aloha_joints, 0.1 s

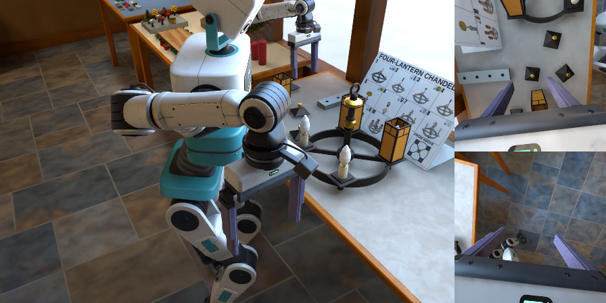R joints 30 126 -23 81 -60 106 -152, 234 -619 1145, 0 0 -100, -77 -64 0, 128. L joints 118 92 -100 121 -80 102 -21, 332 408 979, 5 -6 -100, -78 -62 -1, 86. Torso joints 325. Base. Camera 264 -1138 1701, -14 80 -59, 99 13 -5
[2.065, 1.602, -1.746, 2.110, -1.393, 1.776, -0.364, 0.68, 0.531, 2.207, -0.408, 1.405, -1.054, 1.847, -2.658, 1.00, 0.325, 0.000, 0.000, 0.000]

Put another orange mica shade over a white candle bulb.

[2.134, 1.792, -1.797, 2.159, -1.473, 1.880, -0.482, 0.68, 0.534, 2.206, -0.411, 1.409, -1.056, 1.844, -2.656, 1.00, 0.326, 0.000, 0.000, -0.001]
